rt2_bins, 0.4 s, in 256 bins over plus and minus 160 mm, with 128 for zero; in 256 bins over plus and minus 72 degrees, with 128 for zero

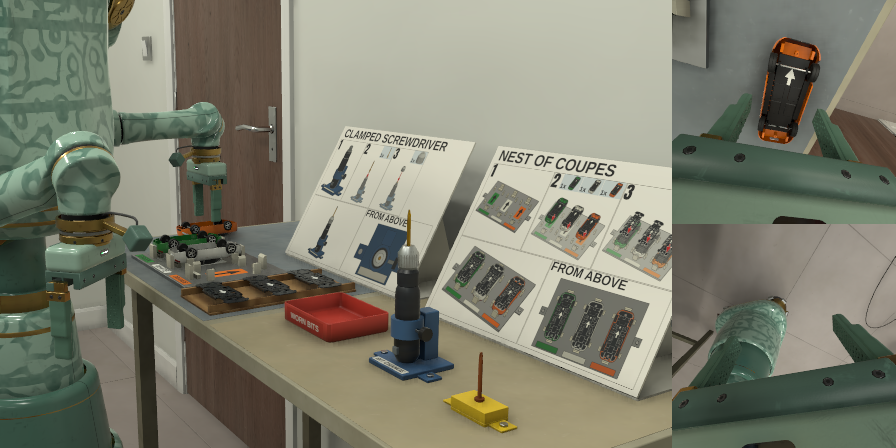R 308 -279 66, -1 0 -100, 0 -100 0, 110. L 86 584 58, -1 1 -100, -77 63 1, 74. Base. Camera 875 -1180 406, -26 95 -19, 96 26 0

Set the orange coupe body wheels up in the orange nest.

0 128 128 128 128 128 128 0 127 128 109 128 128 128 139 128 128 128
